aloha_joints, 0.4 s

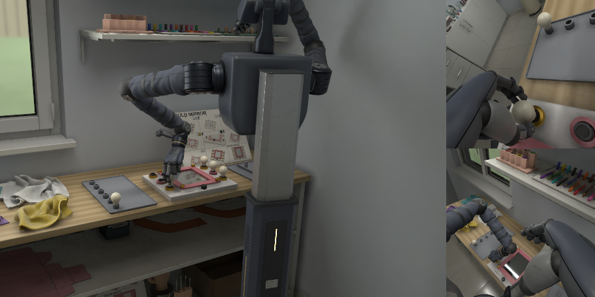R joints 104 28 -33 113 -68 97 -109, 288 -29 1459, -33 38 -87, 76 65 0, 96, tips 15 -12 123, 21 106 124, 4 106 125, -13 107 122, -28 104 102. L joints 75 41 -121 102 89 -84 -149, 333 268 837, 0 0 -100, 84 -54 0, 37, tips 15 -21 124, 24 -72 125, 6 -73 126, -10 -40 58, -22 -40 53. Torso joints 798. Base. Camera -1414 618 1503, 91 -30 -28, -30 -95 5
[1.310, 0.710, -2.114, 1.772, 1.558, -1.474, -2.601, 0.38, 0.015, -0.021, 0.124, 0.024, -0.072, 0.125, 0.006, -0.073, 0.126, -0.010, -0.040, 0.058, -0.022, -0.040, 0.053, 1.810, 0.483, -0.575, 1.971, -1.180, 1.697, -1.907, 1.00, 0.015, -0.012, 0.123, 0.021, 0.106, 0.124, 0.004, 0.106, 0.125, -0.013, 0.107, 0.122, -0.028, 0.104, 0.102, 0.798, 0.000, 0.000, 0.000]

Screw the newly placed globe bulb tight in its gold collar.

[1.215, 0.920, -1.955, 1.673, 1.887, -1.240, -2.186, 0.44, 0.015, -0.018, 0.125, 0.023, -0.074, 0.125, 0.006, -0.076, 0.126, -0.009, -0.040, 0.064, -0.021, -0.040, 0.056, 1.808, 0.484, -0.575, 1.975, -1.180, 1.696, -1.906, 1.00, 0.015, -0.012, 0.123, 0.021, 0.106, 0.124, 0.004, 0.106, 0.125, -0.013, 0.107, 0.122, -0.028, 0.104, 0.102, 0.799, 0.000, 0.000, 0.000]
